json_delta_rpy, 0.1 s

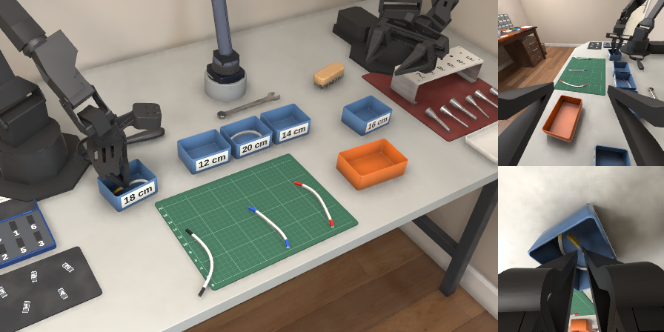R 220 -342 33, 12 27 -96, -95 31 -4, 8. L 325 163 200, 21 -91 -37, -98 -19 -11, 66. Camera 996 -594 773, -62 42 -66, 52 85 5

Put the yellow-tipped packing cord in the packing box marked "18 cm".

{"right": {"rotation": {"roll": -0.1, "pitch": 0.0, "yaw": -0.1}, "grip": 0.26}}
